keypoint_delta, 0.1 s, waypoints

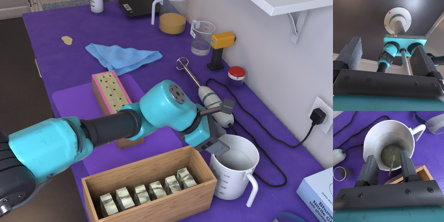R 176 645 583, 76 65 3, 4 0 -100, 43. L -472 322 755, 0 100 0, 53 0 -85, 94. Camera 827, 5 69 73, 100 -7 0

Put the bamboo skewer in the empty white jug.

R450460499497500552503500452 L500500500
